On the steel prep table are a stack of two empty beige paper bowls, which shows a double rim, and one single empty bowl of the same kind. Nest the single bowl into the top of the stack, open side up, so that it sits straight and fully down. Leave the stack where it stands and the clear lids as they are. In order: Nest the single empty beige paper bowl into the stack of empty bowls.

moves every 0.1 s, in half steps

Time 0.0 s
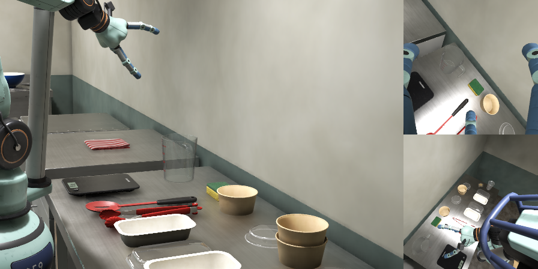C512 R454525661553552567578500437142t500418647i571541647m429541647e377483544

Rt500501500i499500500m501500500
R509504495t500512500i490494500m510494500
R522510489500502502500
R535518482499502504500t500510499i491495499m509495499
R547524478499504504500t500507499i491495499m509495499
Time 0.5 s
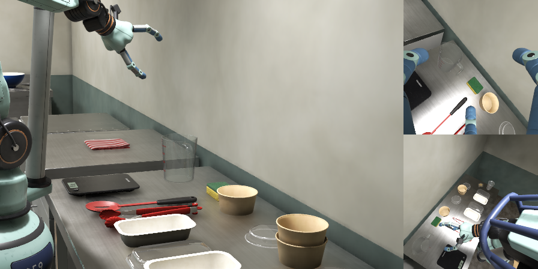C512 R459528658553553566577501437121t500432647i559534647m441534647e376482546

R562530474497504506500t500506500i490494500m510495500
R575538469497506508500t500505500i490494500m510494500
R583544467499506508500t500506500i489494500m511494500
R587552465497508508500t500507500i490494500m510494500
R590554463497508510500t500508500i490494500m510494500
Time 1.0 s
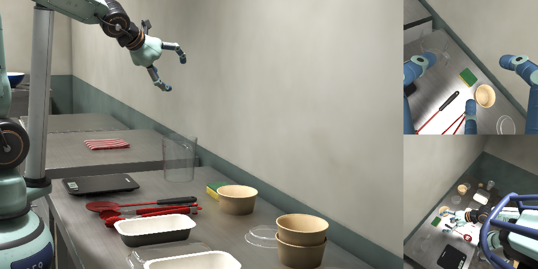C512 R480540649552559562573506432089t500442646i543525647m457525647e379479559

R586554463497508510500t500509500i490494500m510494500
R582558462497508510500t500509500i490494500m510494500
R580562460497508510500t500509500i490494500m510494500
R576564460496510512500t500512500i489494500m510494500
R574566457496510512500t500512500i490494500m510494500
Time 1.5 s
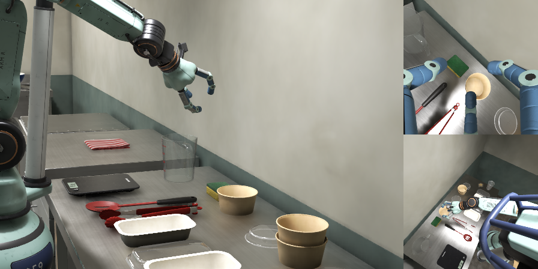C512 R502556638550566556567512427055t500458647i528516647m472516647e396479570

R568568457497510510500t500512500i495497500m504497500
R565572454496510512500t500512500i496498500m504498500
R561576453496510512500t500503500
R557582453496510512500t500505498i489494496m512494496
R548584454496510512500t500505500i499500500m501499500
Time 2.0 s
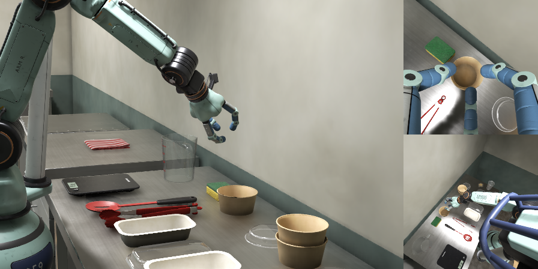C512 R518577625547573550559517421033t500470646i519511645m481511645e416485575

R544586457497508510500t500508498i493496497m507496497
R539588463497508510500t500502501i504502502m496502502
R534588470497508510500t500500501
R527580479497506506500
R519568490498504502500
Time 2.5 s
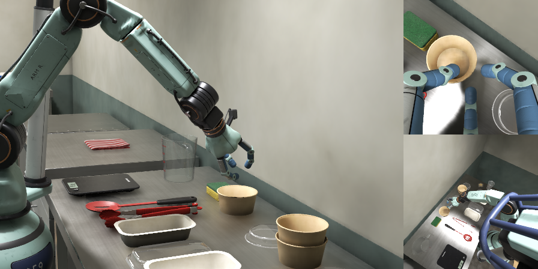C512 R527600617544577546553519417035t500474647i522512647m478513647e434494576

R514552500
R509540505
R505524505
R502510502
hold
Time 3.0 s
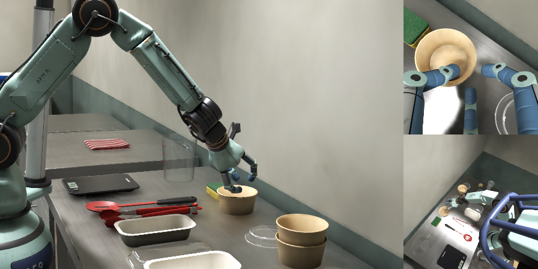C512 R529607618544578545552519417035t500474647i522513647m478513647e440498577

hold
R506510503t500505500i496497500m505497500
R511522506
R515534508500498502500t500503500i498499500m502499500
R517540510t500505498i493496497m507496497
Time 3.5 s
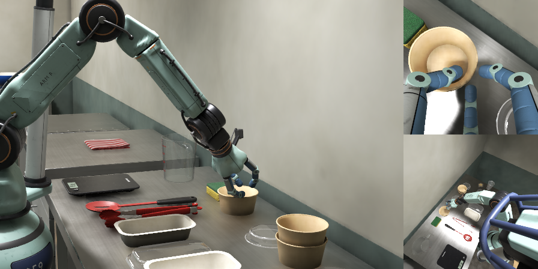C512 R532613619543578546553519417026t500479647i519510647m482511647e444501578

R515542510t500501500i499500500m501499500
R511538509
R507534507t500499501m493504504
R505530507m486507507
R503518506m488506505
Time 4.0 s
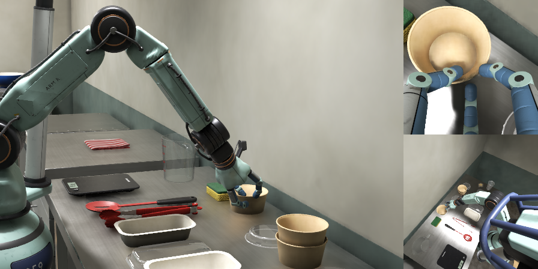C512 R534621621543578546553519417026t500479647i519511647m483510647e450507580

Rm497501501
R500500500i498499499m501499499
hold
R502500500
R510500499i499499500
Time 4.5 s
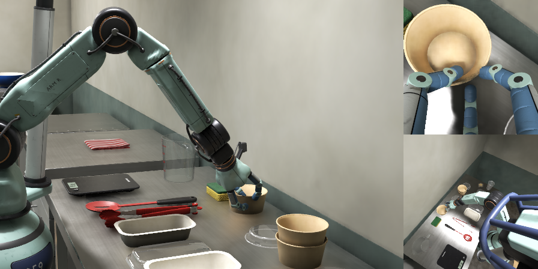C512 R534621621543578546553519417025t500479647i517510646m482510646e450508580

R518500500
R526500503500502498500
R529500510i501500500
R522500513
R517500512
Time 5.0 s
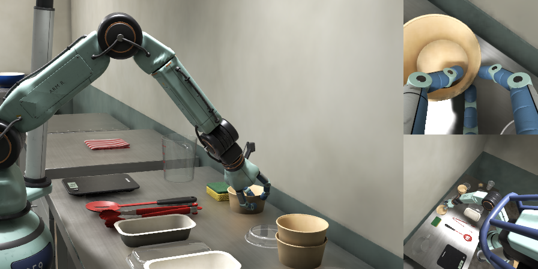C512 R540621623544578545552519417024t500480647i517510646m482510646e453511581

R509498505
hold
R500500500
hold
Rt500505500i496498500m504498500
hold
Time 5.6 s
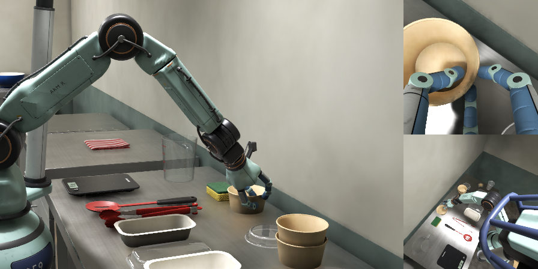C512 R541621624544578545552519417020t500482647i516509647m484509647e453511581

Rt500505500i496498500m504498500
Rt500505500i496498500m504498500
Rt500505500i496498500m504498500
Rt500505500i496497500m504498500
Rt500505500i495497500m504497500
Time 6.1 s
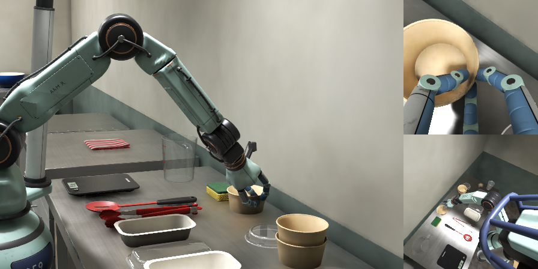C512 R541621624544578545552519417008t500489647i511506647m490506647e453511581

Rt500500499i495497500m504497500
Rt500500499i494497499m500500499
Rt500503499i498498499m502499499
Rt500507498i495496497m505497497
Rt500509497i494495495m508495496
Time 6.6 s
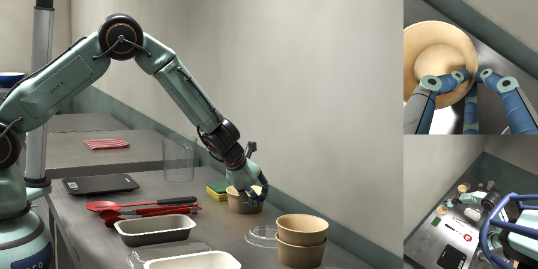C512 R541621624544578545552519417003t500490647i507505647m492505646e453511581

Ri493495495
Rm506495497
hold
Ri494495496
hold
R500498500
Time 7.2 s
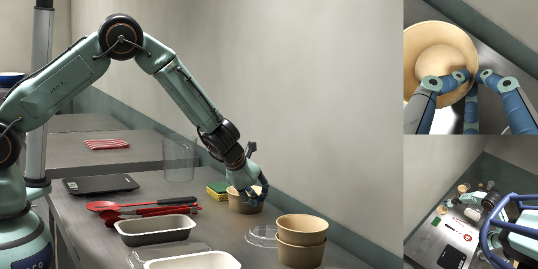C512 R541621624544578545552519417001t500491647i506505646m493505646e453511581

R500484498
R503470494
R504454482500504500500
R504444468500508500500
R507440448500512500500
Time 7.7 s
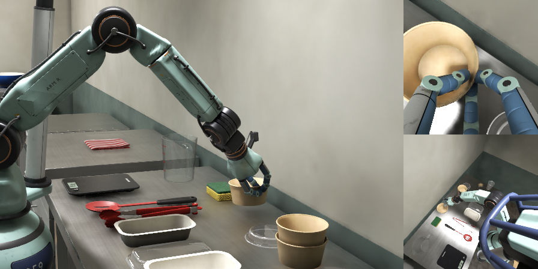C512 R542612620545577544550519415001t500491647i506505646m493505646e449507579

R511440431500516500500
R513448417500520500500
R516456409500520500500
R516464405500520500500
R519468400500520500500
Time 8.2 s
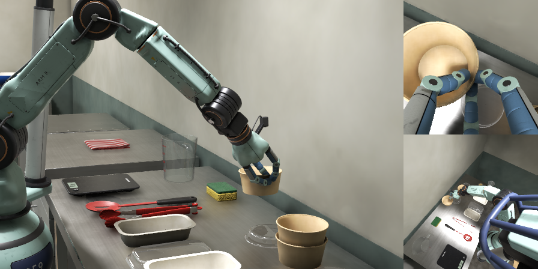C512 R546599597552577536535519408001t500491647i506505646m493505646e442500571

R519476402498518500500
R519482402498518500500
R519486400500518500500
R519488398500518500500
R521492400500516500500
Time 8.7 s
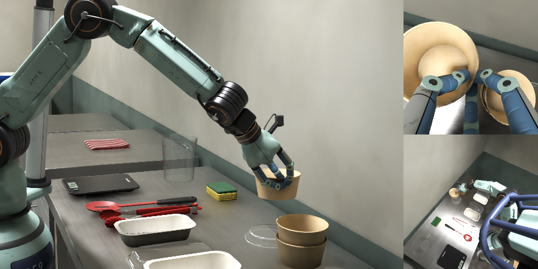C512 R551594570558577527519519404001t500490647i506505646m493505646e441500562

R521494400498516500500
R521500402498516500500
R520500406498516500500
R517504416500512500500
R515506433500508500500
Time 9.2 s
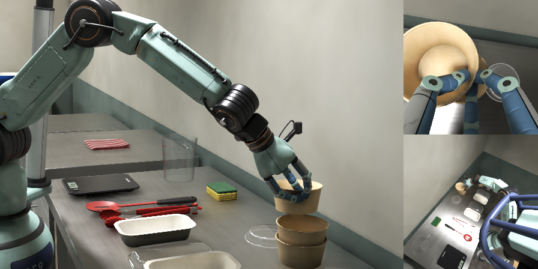C512 R556593544560578518506519402001t500490647i506505646m493505646e444504554

R513508449
R509508465
R504504484
R501502494
hold
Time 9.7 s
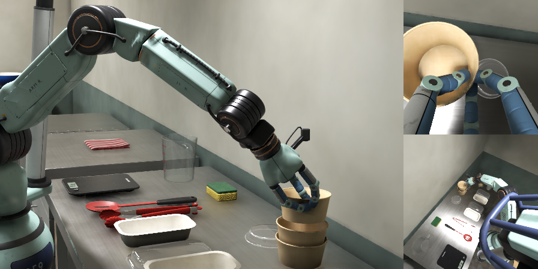C512 R558595535561578517504519402001t500491647i506505646m493505646e446507550

hold
R500508500502502500500
R500518500506502501500
R498526500510500501500
R498528500510498501500
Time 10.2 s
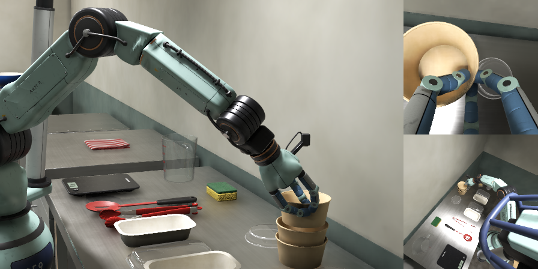C512 R558598535560577520503522403001t500490647i506505646m493505646e448509549

R500528500
R500524500
R500520500
R500514500
R500508500
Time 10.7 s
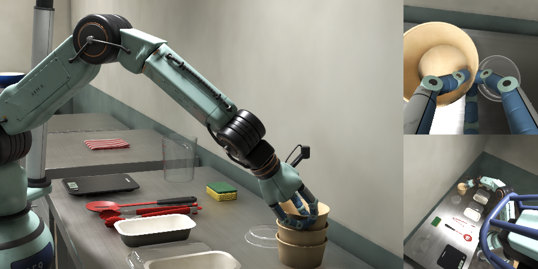C512 R558604535560577522504525403001t500491647i506505646m493505646e450512548

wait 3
Rt500504498i497498498m503498498
Rt500501500i499500500m501500500
Rt500498500i502501500m498501500
Rt500496500i504502500m496502500
Rt500493499i506502500m495502500
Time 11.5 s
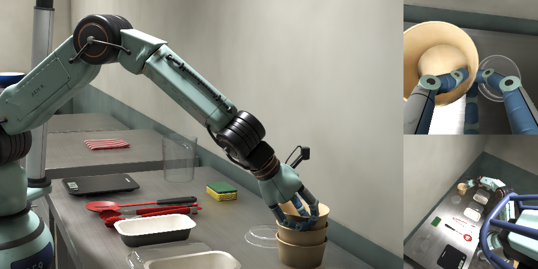C512 R558605535560577522504525403008t500487648i509507647m491507646e450512548

Rt500495499m495501500
Rt500498499
hold
R500498498t500497500i504502500m496502500
R501498496
R499490494
